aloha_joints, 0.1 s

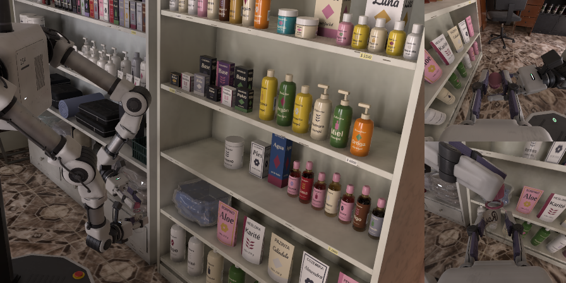R joints 47 -17 46 130 -72 -17, 432 122 555, 44 89 -15, 89 -41 19, 40. L joints 65 0 99 -36 98 161, 415 126 627, 75 -57 -34, -60 -80 2, 26. Torso joints 653. Camera 756 -1383 1508, -4 92 -38, 100 6 4
[1.137, 0.006, 1.727, -0.623, 1.706, 2.806, 0.27, 0.812, -0.292, 0.806, 2.265, -1.248, -0.303, 0.41, 0.653]

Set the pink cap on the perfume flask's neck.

[1.128, 0.006, 1.712, -0.622, 1.701, 2.809, 0.17, 0.812, -0.292, 0.806, 2.265, -1.248, -0.303, 0.30, 0.653]
